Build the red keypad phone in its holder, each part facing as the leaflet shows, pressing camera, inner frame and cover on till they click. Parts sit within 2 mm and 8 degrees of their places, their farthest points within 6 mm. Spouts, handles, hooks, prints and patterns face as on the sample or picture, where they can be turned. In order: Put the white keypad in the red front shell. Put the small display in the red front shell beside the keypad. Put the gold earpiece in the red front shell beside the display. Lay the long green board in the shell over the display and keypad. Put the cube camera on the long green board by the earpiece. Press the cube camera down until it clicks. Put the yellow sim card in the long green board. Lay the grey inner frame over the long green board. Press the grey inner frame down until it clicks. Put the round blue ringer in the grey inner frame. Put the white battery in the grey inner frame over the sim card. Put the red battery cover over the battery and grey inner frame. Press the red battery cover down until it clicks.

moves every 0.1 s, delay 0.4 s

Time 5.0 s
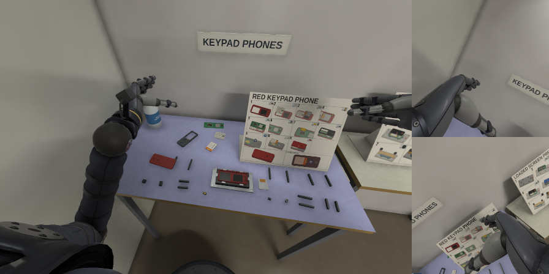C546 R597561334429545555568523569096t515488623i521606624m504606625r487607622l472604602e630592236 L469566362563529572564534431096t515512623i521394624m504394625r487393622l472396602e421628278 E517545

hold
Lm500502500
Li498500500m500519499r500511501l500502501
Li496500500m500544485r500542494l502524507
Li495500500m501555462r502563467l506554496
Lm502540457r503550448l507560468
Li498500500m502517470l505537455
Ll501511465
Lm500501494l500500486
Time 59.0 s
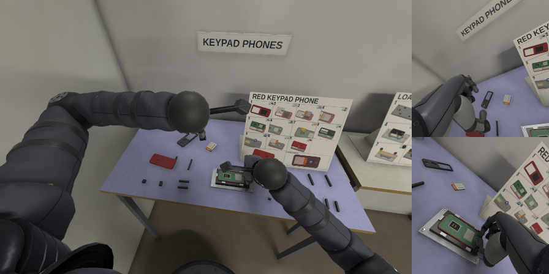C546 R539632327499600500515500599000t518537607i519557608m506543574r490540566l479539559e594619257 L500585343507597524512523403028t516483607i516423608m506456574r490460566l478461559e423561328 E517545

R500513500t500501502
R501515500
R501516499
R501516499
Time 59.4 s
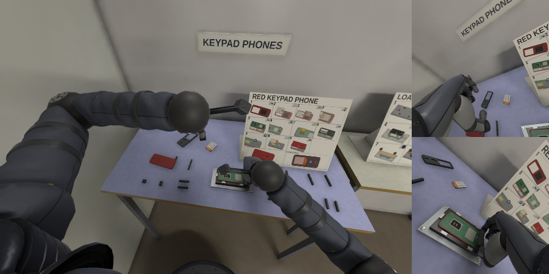C545 R539634327500600501515499599000t518541604i519554608m506543574r490540566l479539559e594620257 L500585343507597524512523403028t516483607i516423608m506456574r490460566l478461559e423561329 E517545

R501517499i500500501
hold
R501516499t501495505i500498500m500500499r500500499
Rt501498503i501494498m500500497r500500497l500500498
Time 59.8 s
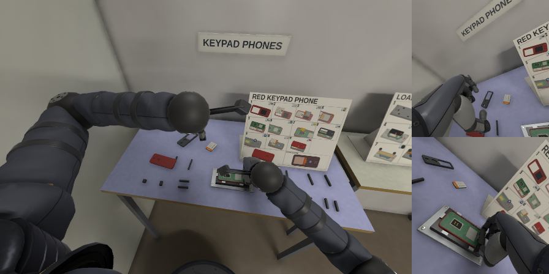C545 R539635328500600502515498599000t517543601i519555607m506543574r490540566l479539559e594620257 L500585343507597524512523403028t516483607i516423608m506456574r490460566l478461559e423561329 E517545

Rt501501502i501492497
Rm500500497r500500497l501500497
Rm500500497r500500497
Rm500500497l501501498
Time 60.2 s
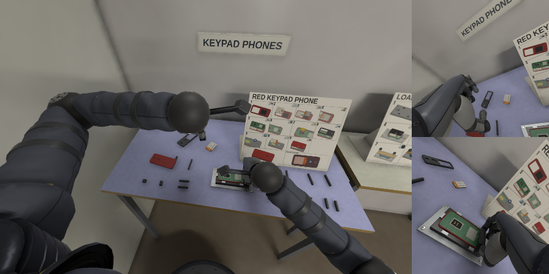C545 R539636328500600502515498599000t517543600i519555606m506543574r490540566l479539559e594620257 L500585343507597524512523403028t516483607i516423608m506456574r490460566l478461559e423561329 E517545

R501511498t501501503i501494498l500500499
R501504498t501497505i500499500m500500501r500500501l500500501
R501497499t500492506i499505501m500499503r500500502
R501491499t500490506i499507501m500499504l500500502
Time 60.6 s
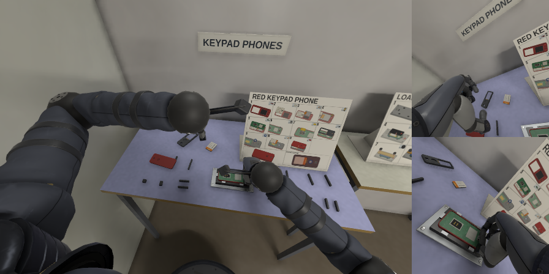C545 R539636328500600502515498599000t517543599i519554606m507544570r491540562l479539556e594620257 L500585343507597524512523403028t516483607i516423608m506456574r490460566l478461559e423561329 E517545

R500487499t500489505i499506501r500500502
R500485499t500495502m500500502r500500502l500500502
R500487500m500501502
Rr499500502
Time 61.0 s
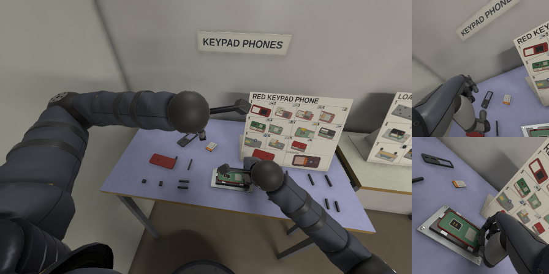C546 R539634327500600500515500599000t518539603i519557607m507543571r491540563l479540557e594620257 L500585343507597524512523403028t516483607i516423608m506456574r490460566l478461559e423561328 E517545

Rt500501500l500499501
hold
hold
R500493499500499500500
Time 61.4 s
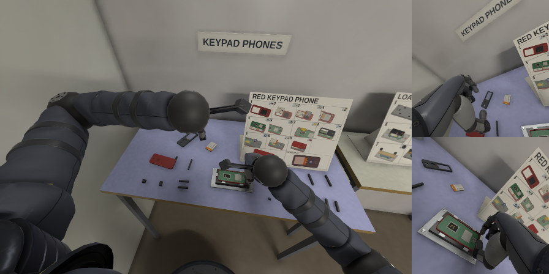C546 R539629327500600500515500599005t517532607i518561607m507543574r491540565l479540559e593618260 L500585343507597524512523403028t516483607i516423608m506456574r490460566l478461559e423561329 E517545

R502485497500497500500
R511477490500490500500e518489499
R521474481500482500500e533485489
R529477475500477500500
R531482473500475500500
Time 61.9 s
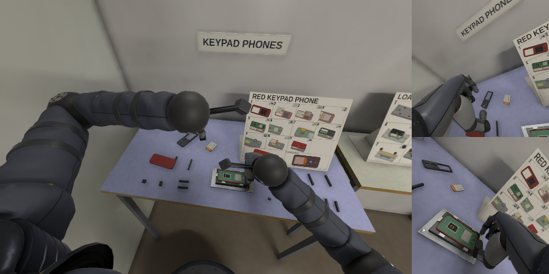C546 R539628327500600500515500599004t517533607i518561607m507543574r490540566l478539560e593618260 L500585343507597524512523403028t516483607i516423608m506456574r490460566l478461559e423561329 E517545

R527486476499477500500
R521490480499481500500
R514493487500487501500
R509496492500492501500
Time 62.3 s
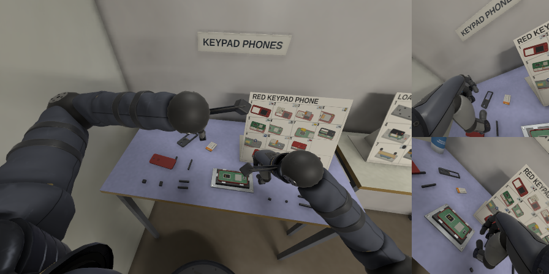C546 R547618320500600500491500600004t517533607i518561607m507543574r490540566l478539560e605613256 L500585343507597524512523403028t516483607i516423608m506456574r490460566l478461559e423561328 E517545

hold
hold
hold
R500500500
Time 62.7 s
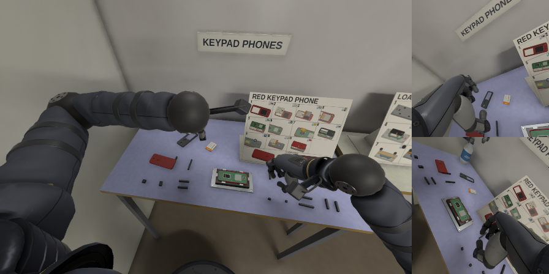C546 R557613311500600501463500593004t517533607i518561607m507543574r490540566l478539560e618606244 L500585343507597524512523403028t516483607i516423608m506456574r490460566l478461559e423561329 E517545

R500499500
R500495500e500495501 L500495499e501496500
R500487500e500487501 L500487500e501487500
R500479500e500481502 L500479500e501480500
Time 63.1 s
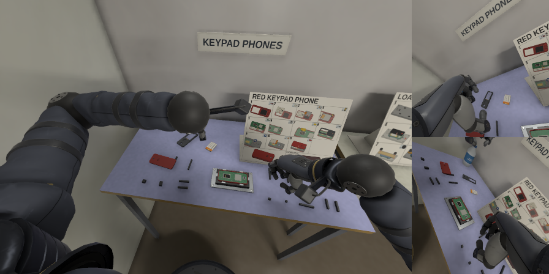C546 R558613310500600500460500592004t517533607i518561607m507543574r490540566l478539560e619606242 L500585343507597524512523403028t516483607i516423608m506456574r490460566l478461559e423561328 E517545

R500475499e500478503 L500475499e501478501
R500477499e500479502 L500477499e501479500
R500481500e500480500 L500481500e500481500
R500484500e499482498 L500484500e500482500
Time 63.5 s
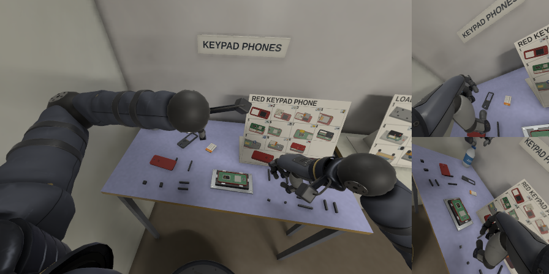C546 R558612310500600500461500592004t517533607i518561607m507543574r490540566l478539560e619606243 L500584343507597524512523403028t516483607i516423608m506456574r490460566l478461559e423561328 E517545

R500490500e499486496 L500490500e499486500
hold
hold
hold
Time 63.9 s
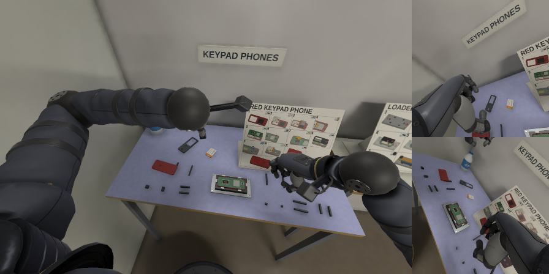C546 R558611310500600500461500592004t517533607i518561607m507543574r490540566l478539560e619606244 L500583343507597524512523403028t516483607i516423608m506456574r490460566l478461559e423561329 E517545

hold
hold
B500500497
B500500490
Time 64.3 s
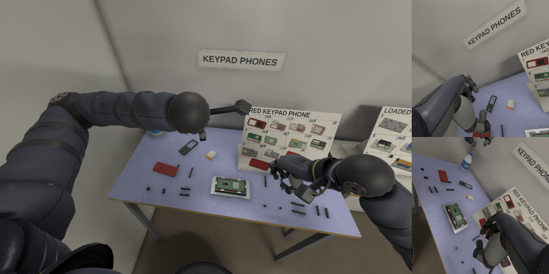C545 R558612310500600500461500592004t517533607i518561607m507543574r490540566l478539560e619606243 L500585343507597524512523403028t516483607i516423608m506456574r490460566l478461559e423561329 E517545

B500500479
B500500467
R502500499 B500500457
B500500448
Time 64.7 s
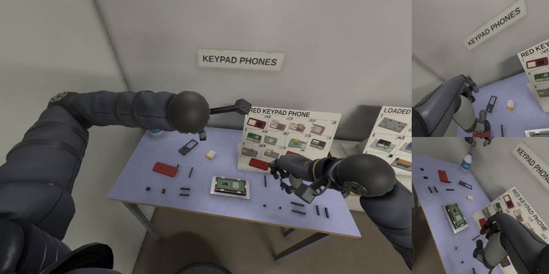C546 R558612310500600500461500592004t517533607i518561607m507543574r490540566l478539560e619606243 L500585343507597524512523403028t516483607i516423608m506456574r490460566l478461559e423561328 E517545

L501499500 B500500440
L501499500 B500500433
B500500428
L501500499 B500500425
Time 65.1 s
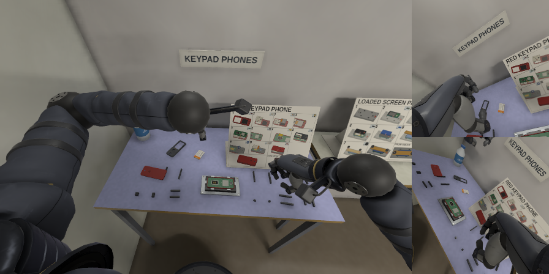C546 R558612310500600500461500592004t517533607i518561607m507543574r490540566l478539560e619606245 L500585343507597524512523403028t516483607i516423608m506456574r490460566l478461559e421560327 E517545

B500500423
B500500422
B500500422
B500500425
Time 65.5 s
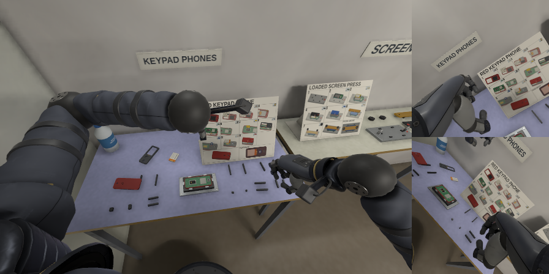C546 R558612310500600500461500592004t517533607i518561607m507543574r490540566l478539560e619606246 L500585343507597524512523403028t516483607i516423608m506456574r490460566l478461559e420560326 E517545

B500500430
B500500436
B500500443
B500500451
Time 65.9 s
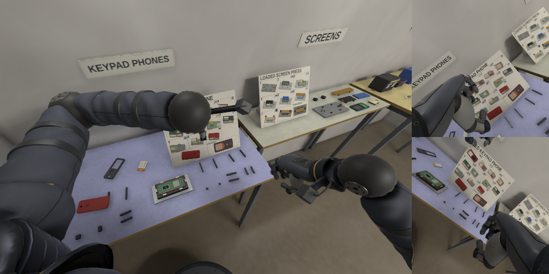C546 R558612310500600500461500592004t517533607i518561607m507543574r490540566l478539560e619606246 L500585343507597524512523403028t516483607i516423608m506456574r490460566l478461559e420560326 E517545

L499500500 B500500461
B500500471
L498500500 B500500482
hold
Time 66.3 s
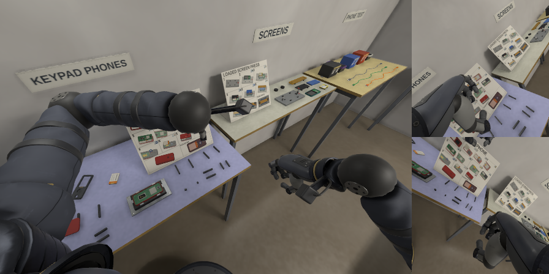C546 R558612310500600500461500592004t517533607i518561607m507543574r490540566l478539560e619606245 L500585343507597524512523403028t516483607i516423608m506456574r490460566l478461559e421560327 E517545

R498500501 B508500499
B521500501
B535500501
B547500501
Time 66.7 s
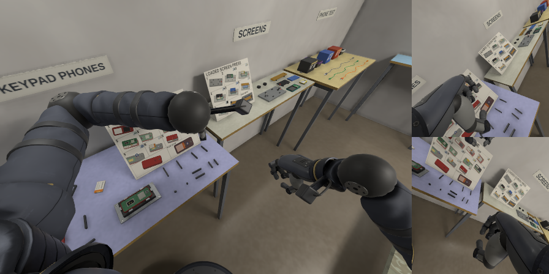C545 R558612310500600500461500592004t517533607i518561607m507543574r490540566l478539560e619606243 L500585343507597524512523403028t516483607i516423608m506456574r490460566l478461559e423561329 E517545

B555500500
L500501502 B559500500
B558500500
R500499499 B553500500
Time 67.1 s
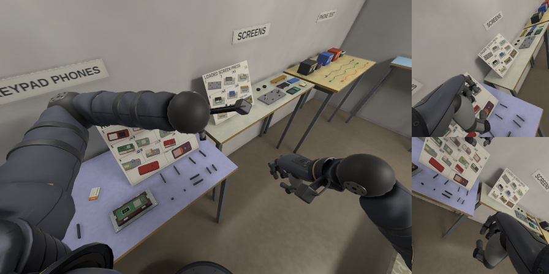C545 R558612310500600501461499592004t517533607i518561607m507543574r490540566l478539560e619606241 L500584343508597524512523403028t516483607i516423608m506456574r490460566l478461559e423561327 E517545

B544500500
B533500500
B519500500
B506500502
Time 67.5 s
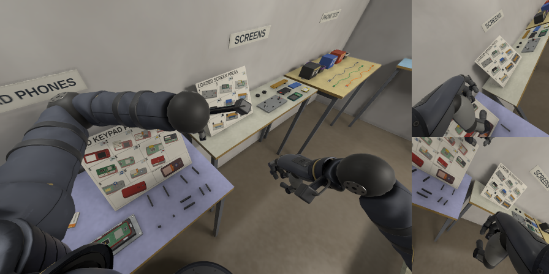C546 R558612310500600500461500592004t517533607i518561607m507543574r490540566l478539560e618606240 L500585343507597524512523403028t516483607i516423608m506456574r490460566l478461559e422560325 E517545

B499500507
B499500514
B500500523
B500500532
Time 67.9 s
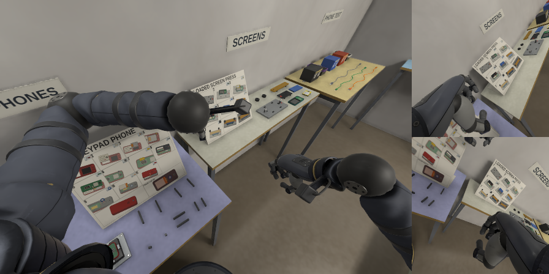C546 R558612310500600500461500592004t517533607i518561607m507543574r490540566l478539560e619605241 L499585342507597523512522403028t516483607i516423608m506456574r490460566l478461559e423560327 E517545

R499501502 L499501502 B500500539
R498499499500499499500 B500500546
B500500552
R499500500 B500500559
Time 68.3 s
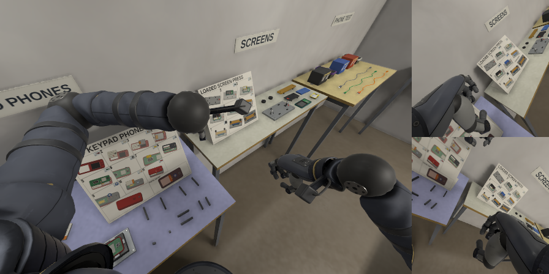C545 R558612310500600500461500592004t517533607i518561607m507543574r490540566l478539560e619606241 L499585343507597524512523403028t516483607i516423608m506456574r490460566l478461559e424561330 E517545

B500500564
L499500501500499500500 B500500569
B500500573
B500500576
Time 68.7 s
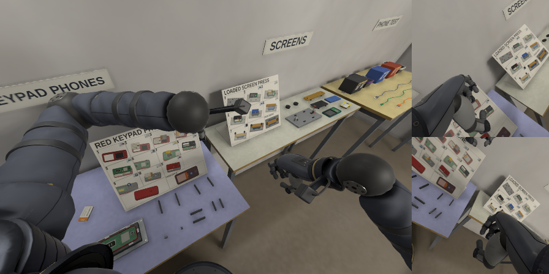C545 R557612310500600500460500592004t517533607i518561607m507543574r490540566l478539560e620606241 L499585343507597524512523403028t516483607i516423608m506456574r490460566l478461559e425561330 E517545

B500500579
B500500581
B500500583
B500500583
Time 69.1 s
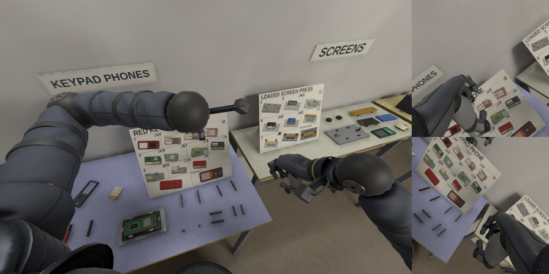C546 R557612310500600500460500592004t517533607i518561607m507543574r490540566l478539560e620606240 L499585343507597524512523403028t516483607i516423608m506456574r490460566l478461559e426561331 E517545

B500500582
B500500580
L500500499 B500500578
B500500576
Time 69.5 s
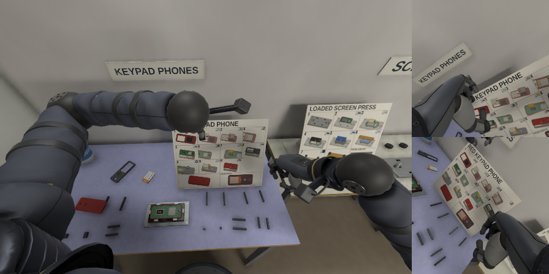C546 R557612310500600500460500592004t517533607i518561607m507543574r490540566l478539560e620606239 L499585343507597524512523403028t516483607i516423608m506456574r490460566l478461559e426561331 E517545

B500500572
B500500567
B500500561
B500500556
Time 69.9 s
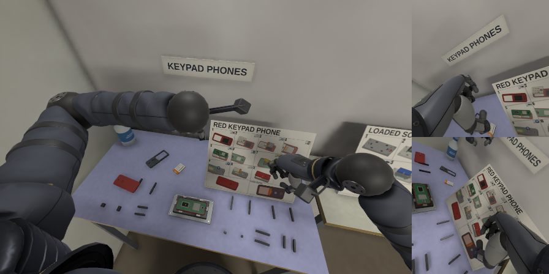C546 R557612310500600500460500592004t517533607i518561607m507543574r490540566l478539560e620606240 L499585343507597524512523403028t516483607i516423608m506456574r490460566l478461559e426561331 E517545

B500500550
B500500543
L501499500 B500500535
B500500527
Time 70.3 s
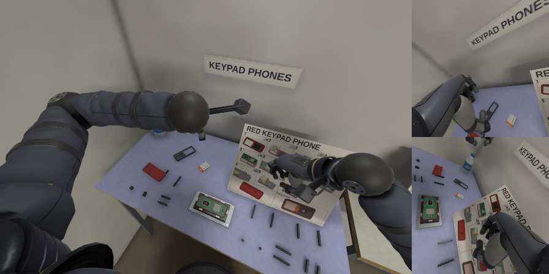C546 R557612310500600500460500592004t517533607i518561607m507543574r490540566l478539560e620606241 L499585343507597524512523403028t516483607i516423608m506456574r490460566l478461559e425561330 E517545

R501500499 B500500519
L501500499 B500500511
R501500499 L502500499500501500500
L501500500
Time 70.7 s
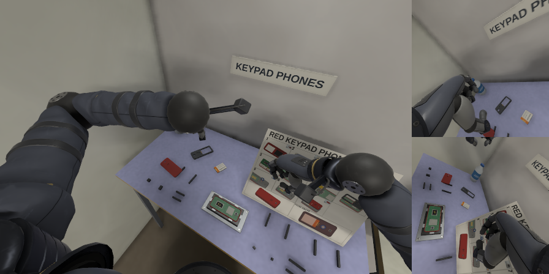C546 R557612310501600500460500592004t517533607i518561607m507543574r490540566l478539560e620606242 L499585343507597524512523403028t516483607i516423608m506456574r490460566l478461559e424561329 E517545

hold
hold
hold
E488501
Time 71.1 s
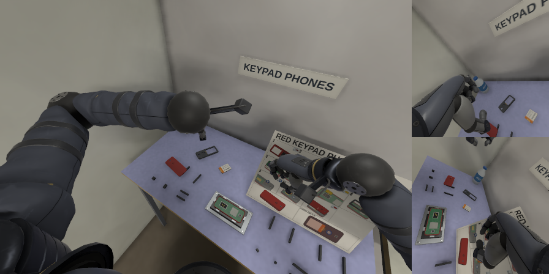C546 R558612310501600500460500592004t517533607i518561607m507543574r490540566l478539560e619606243 L500585343508597524512523403028t516483607i516423608m506456574r490460566l478461559e423561329 E517545

E461504
E428507
E401509
E391510
E400509
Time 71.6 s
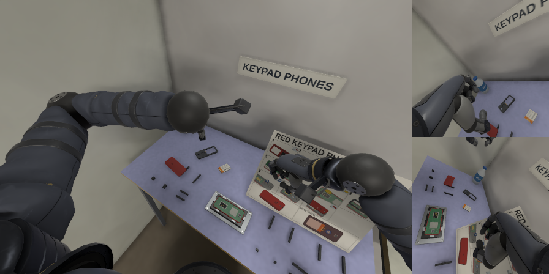C546 R557612310500600500459500591004t517533607i518561607m507543574r490540566l478539560e619606244 L498585343507597524513523403028t516483607i516423608m506456574r490460566l478461559e422561328 E516545

E429507
hold
hold
hold
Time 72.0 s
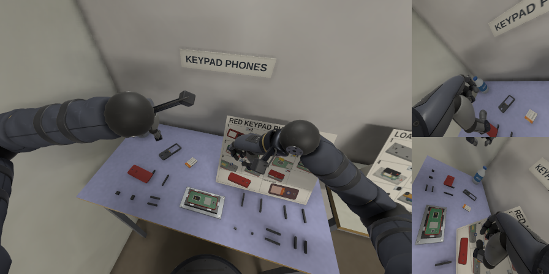C547 R525612325500600500429500571004t517533607i518561607m507543574r490540566l478539560e607605285 L459584334498597525546523414028t516483607i516423608m506456574r490460566l478461559e393560293 E495547

hold
hold
hold
hold
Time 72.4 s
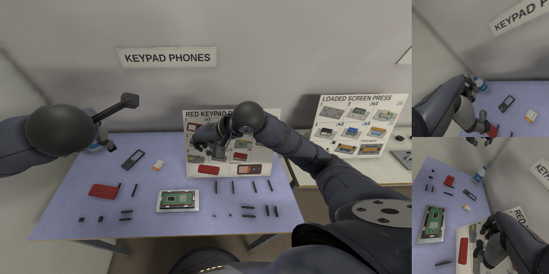C549 R502611328500600500414500552004t517533607i518561607m507543574r490540566l478539560e590604308 L435583321492597524565523428028t516483607i516423608m506456574r490460566l478461559e381559265 E481549

Rt505502501i500503502m499500502
Rt526514502i498525510m499503518r500499508l500500502
Rt542531494i500550509m497535548r498512538l499501517
Rt541546480i503571489m498588539r494557553l491526542
Rt519552469i507551483m499603505r493600523l482570533
Rt496543470i509524485m501573478r495589492l483577508
Rt490524483i507508493m501520488r500539485l489547490
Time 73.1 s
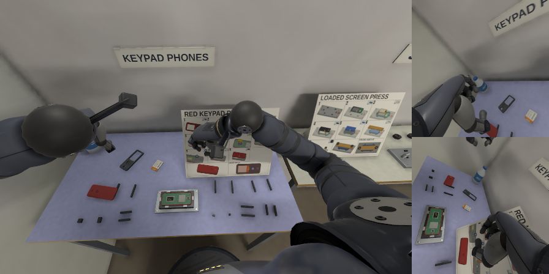C549 R501611328500600500414500551005t526536609i517569612m506543580r490539568l478539560e590604309 L435583321492597524565523428028t516483607i516423608m506456574r490460566l478461559e380559265 E481549

Rt495507495i504504497m501500500r500509493l498513492
Rt497496507i502494506m500472517r501488509l499501498
Rt493488514i503487512m500419510r503442515l503476511
Rt483482517i502472519m501399469r506405486l513435500
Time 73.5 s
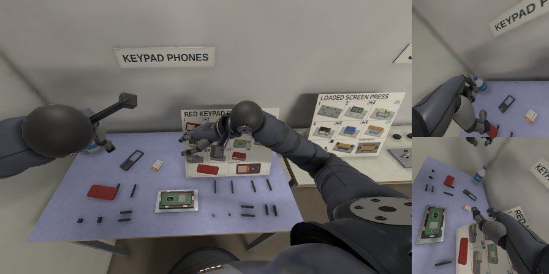C549 R501611328500600500414500551033t566593580i523637603m504646609r483630610l462601602e590604309 L435583321492597524565523428028t516483607i516423608m506456574r490460566l478461559e380559265 E481549

Rt477482512i501478513m501428443r506420450l517427470
Rt481488507i500486507r503462442l510453454
Rt490497499i500494503
Rt498498500m500500493l503501485
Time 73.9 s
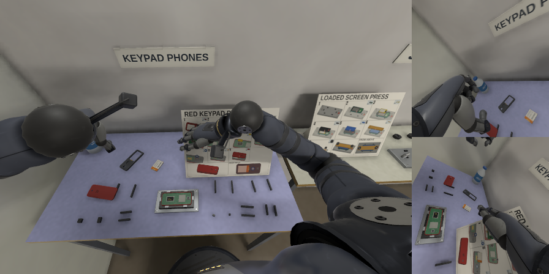C549 R501611328500600500414500551011t556597582i528634607m504611625r484617617l461608597e590604309 L435583321492597524565523428028t516483607i516423608m506456574r490460566l478461559e380559265 E481549

Rt500498500i500498501m500501495r500501496l501501494
R502496501499499499500l501500498
R505490502498497497500l500500498
R514481504496493494500
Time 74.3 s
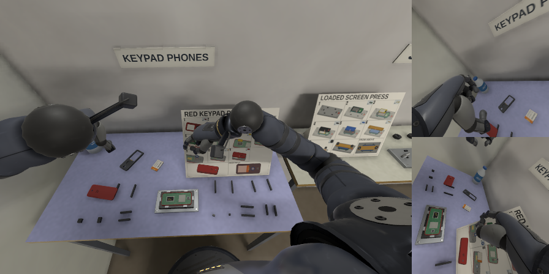C549 R501611328500600500414500551000t533580594i529612620m505540569r490537562l477536561e590604309 L435583321492597524565523428028t516483607i516423608m506456574r490460566l478461559e380559265 E481549

R526472506494490492500
R538468508495487491500e518467511
R548469509497486491500e532460504
R555473510499486492500e537462494
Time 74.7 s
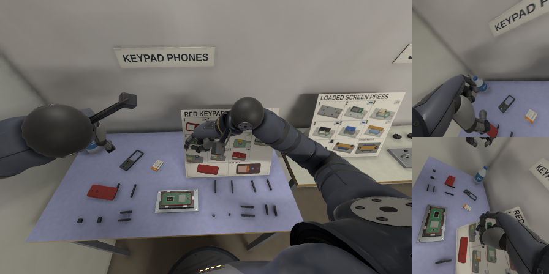C549 R502609328502600499413503549000t533578594i529610621m505540564r490538559l478537555e590603310 L435583321492597524565523428028t516483607i516423608m506456574r490460566l478461559e380559265 E481549

R558477511500486493500e542462484
R558481512501487494500e542464477
R559484513502487495500
R560488514502487496500
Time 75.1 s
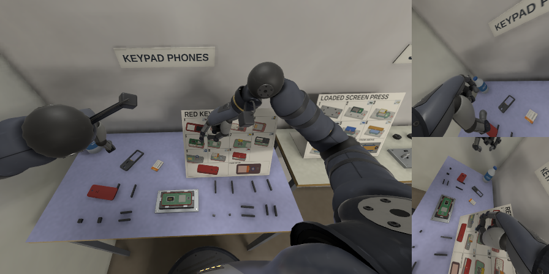C549 R518597331516599494407517532000t533578594i529610621m505541564r490538559l478537554e598589314 L435584321492597524565523428028t516483607i516423608m506456574r490460566l478461559e381559265 E481549

R560492516503487496500
R560496518504487497500
R560499519505487497500
R558505522506487498500
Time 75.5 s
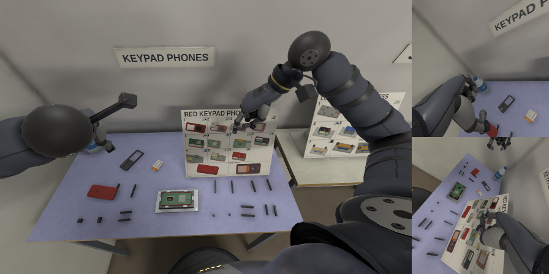C549 R544588336525597500404525514000t533578594i529610621m505541564r490538559l478537554e616574305 L435583321492597524565523428028t516483607i516423608m506456574r490460566l478461559e380559265 E481549

R555511525507488500500e513450469
R549519530508489502500e506466479
R542528535510490504500e502489492
R528539537511492505500
